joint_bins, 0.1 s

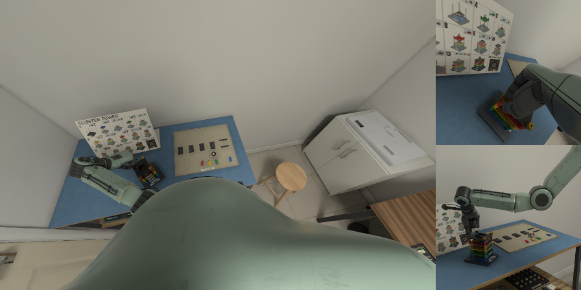R joints -53 34 64 -37 -100 91, 545 415 158, 1 1 -100, 72 -69 0, 2, tips 16 40 148, 22 71 150, 8 53 80, -13 49 71. Torso joints 826. Base. Camera 97 -13 941, 52 -11 -85, -20 -98 0

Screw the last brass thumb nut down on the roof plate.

128 129 127 128 128 129 0 128 128 128 128 128 128 128 128 127 128 128 127 128 128 128 128
